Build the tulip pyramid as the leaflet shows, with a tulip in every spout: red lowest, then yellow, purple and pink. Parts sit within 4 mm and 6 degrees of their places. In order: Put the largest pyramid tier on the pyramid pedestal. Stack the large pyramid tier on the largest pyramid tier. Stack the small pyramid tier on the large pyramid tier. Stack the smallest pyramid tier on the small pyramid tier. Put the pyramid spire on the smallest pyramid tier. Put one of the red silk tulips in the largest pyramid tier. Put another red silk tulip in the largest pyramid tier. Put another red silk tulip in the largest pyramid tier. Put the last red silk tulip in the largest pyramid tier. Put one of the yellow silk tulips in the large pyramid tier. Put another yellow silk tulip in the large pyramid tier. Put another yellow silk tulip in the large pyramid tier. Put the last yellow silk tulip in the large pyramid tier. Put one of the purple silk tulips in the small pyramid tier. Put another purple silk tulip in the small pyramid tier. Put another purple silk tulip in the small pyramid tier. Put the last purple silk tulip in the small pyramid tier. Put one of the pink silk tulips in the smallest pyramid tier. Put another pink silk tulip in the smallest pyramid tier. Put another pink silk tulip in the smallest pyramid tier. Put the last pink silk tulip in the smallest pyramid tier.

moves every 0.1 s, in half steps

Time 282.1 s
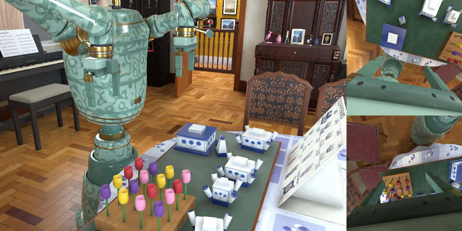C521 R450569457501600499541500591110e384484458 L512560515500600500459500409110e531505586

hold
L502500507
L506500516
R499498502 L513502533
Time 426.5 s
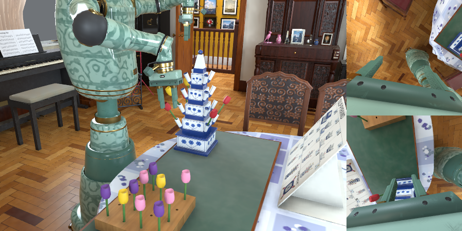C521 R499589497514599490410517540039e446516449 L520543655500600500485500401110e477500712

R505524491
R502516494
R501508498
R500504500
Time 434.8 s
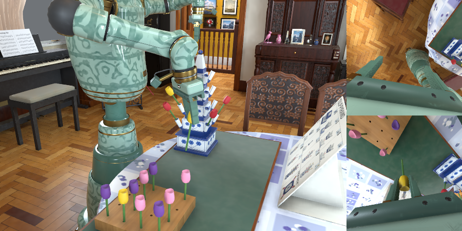C521 R519580450519598505460503592024e437509435 L533543644500600500484500401110e490500702

R560458580496494513500
R555462583496494513500
R552462584496494513500
R552462586497494516500
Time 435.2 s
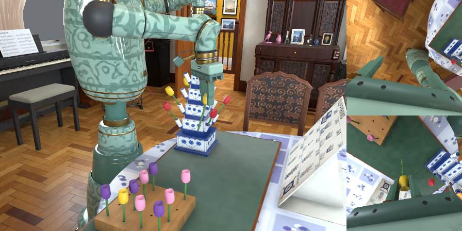C521 R530572468508600503456501590024e456510439 L533543645500600500484500401110e490500702

R549466589498492514500
R548470593498492514500
R545476595500494513500
R544480598500494513500
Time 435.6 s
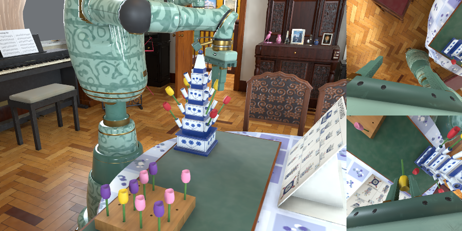C521 R540566488498600502452497588024e477509448 L533543645500600500484500401110e490500702

R542486600500494513500
R542490600502494513500
R542494600503494511500
R542496600503494511500
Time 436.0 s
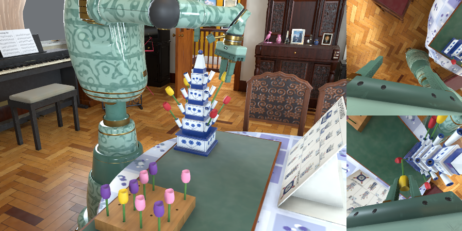C521 R549564509488599502449492585024e494507464 L533543645500600500484500401110e490500702

R541500602504494509500
R539502601504494509500
R538506597502494507500
R536508592
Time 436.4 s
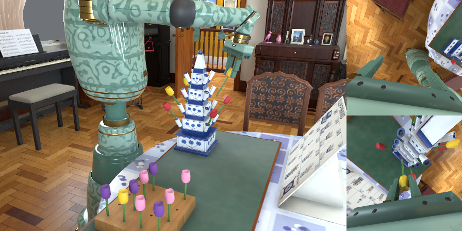C521 R558565530480598503446487583024e507507485 L533543645500600500484500401110e490500702

R529512579
R521514564
R514518546
R506518529
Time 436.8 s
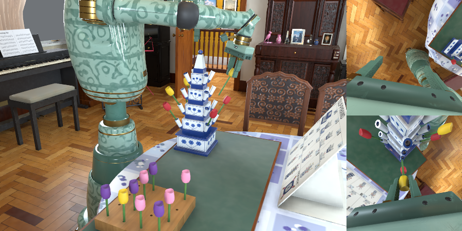C521 R562568543481598503446487583024e511509501 L533543645500600500484500401110e490500702

R500516513
R496514501
R495510496502500501500
hold
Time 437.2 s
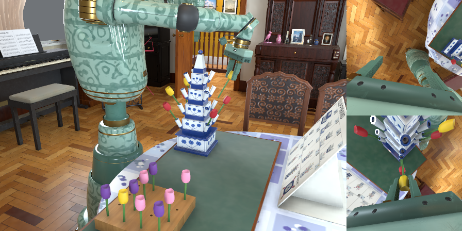C521 R561571543481598504446486583024e511511502 L533543645500600500484500401110e490500702

R498500499
hold
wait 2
R494504498498500499500
R490508497496498501500
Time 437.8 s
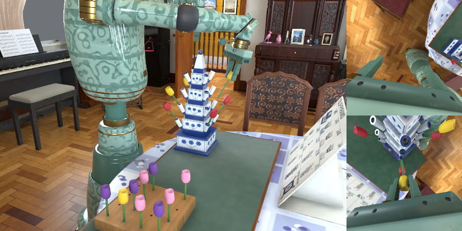C521 R561572543481598503446487583024e511511502 L533543645500600500484500401110e490500702

R488514497
R488518497
R485524495
R483526493
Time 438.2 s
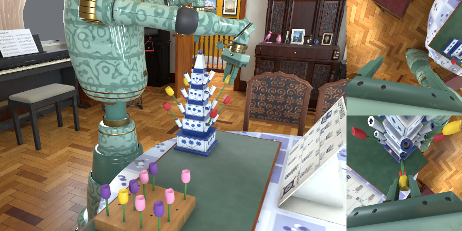C521 R558576542481598502445488583024e510513500 L533543645500600500484500401110e490500702

R483526493
R485526494
R488520497
R492512498
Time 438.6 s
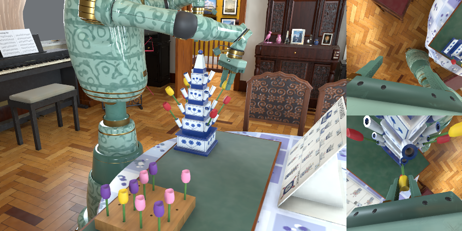C521 R556581541481598502445488583024e509517497 L533543645500600500484500401110e490500702

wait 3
R498502499
hold
R496504499
R496504499500500500515
hold
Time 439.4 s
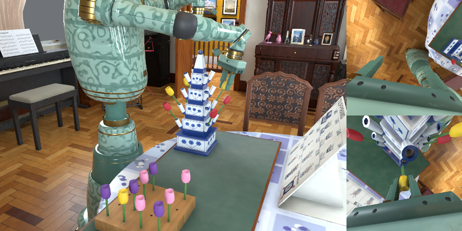C521 R555582541481598502445488583037e509517496 L533543645500600500484500401110e490500702

hold
hold
R500498500
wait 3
R504490501
R511480505
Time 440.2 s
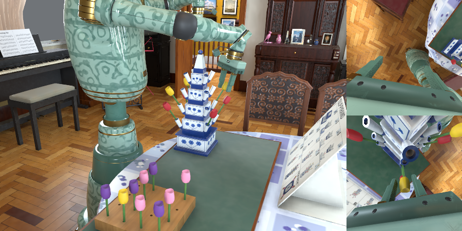C521 R555581541481598502445488583039e509517496 L533543645500600500484500401110e490500702

R519468508
R525460507
R521460500
R512468489
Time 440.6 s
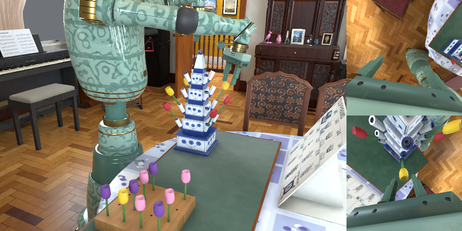C521 R560574542480598502445487583039e511513501 L533543645500600500484500401110e490500702

R499478466
R487488446
R473496423501500498500
R462504410
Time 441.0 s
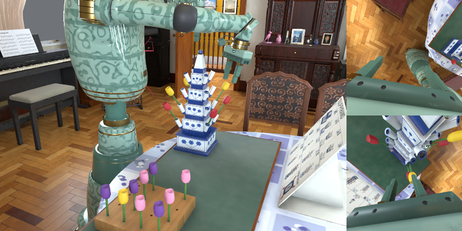C521 R558571532481598502445488583039e508511490 L533543645500600500484500401110e490500702

R453512403499500498500
R450516400
R448518401496500499500
R445520403496500499500
